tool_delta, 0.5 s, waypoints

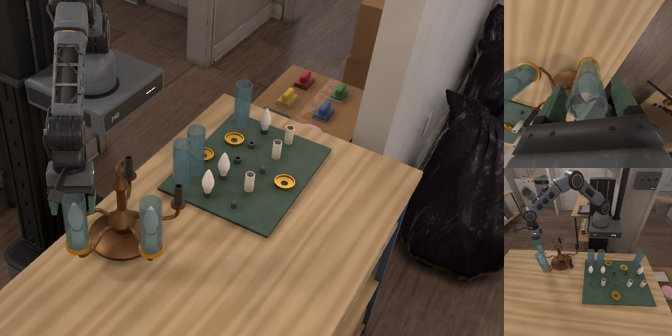R -309 1042 1065, 2 99 -14, -99 0 -11, 70. Base. Camera 1259, 6 64 76, 100 -9 0

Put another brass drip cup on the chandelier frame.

R502484419500500497507 B500500500
